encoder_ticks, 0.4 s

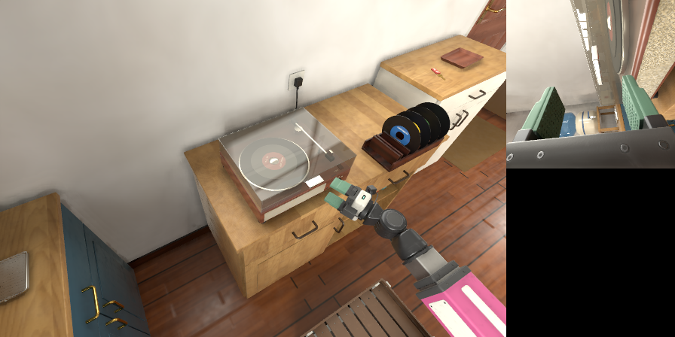R joints 2 93 1 31 83 -24 7, 681 48 155, 93 37 1, 1 0 -100, 70. Camera 401 499 828, 56 -31 -77, -49 -87 0
2070,3111,1,31,2996,1780,2130,70

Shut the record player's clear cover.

2077,3123,2,17,2971,1772,2158,70
